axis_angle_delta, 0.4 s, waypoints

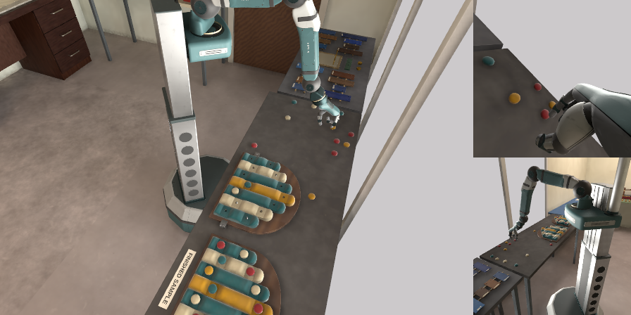R 533 -309 82, -1 0 -100, 82 -57 -1, 23, tips 15 21 124, 15 73 125, 6 43 74. Base. Camera -189 -1177 997, 21 64 -74, 96 -29 2

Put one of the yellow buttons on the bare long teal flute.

position: 7.8 4.1 -2.9; rotation: -0.02 -0.05 1.00 7.0; gripper: 2.3; thumb: 0.0 0.0 0.0; index: 0.0 0.0 0.0; middle: 0.0 0.0 0.0
